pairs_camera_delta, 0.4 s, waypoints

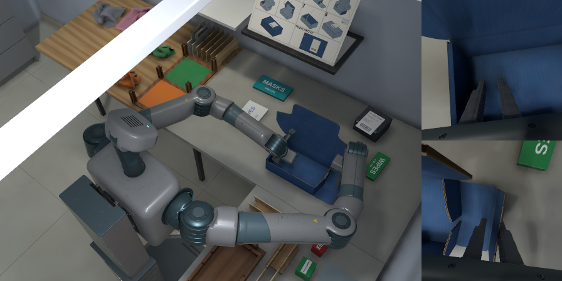R 535 190 1732, 6 57 82, 79 48 -38, 23. L 333 84 1860, 32 26 91, 79 45 -41, 24. Base. Camera 1598, -8 -58 -81

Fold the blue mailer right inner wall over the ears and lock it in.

R: position x=+5 y=+16 z=+18 rotation rx=-1.2 ry=+1.4 rz=-0.9 grip=-7 | L: position x=+1 y=+4 z=+8 rotation rx=-0.2 ry=-0.1 rz=+0.1 grip=-1 | base forward=+0 left=+0 turn_left=+0.0
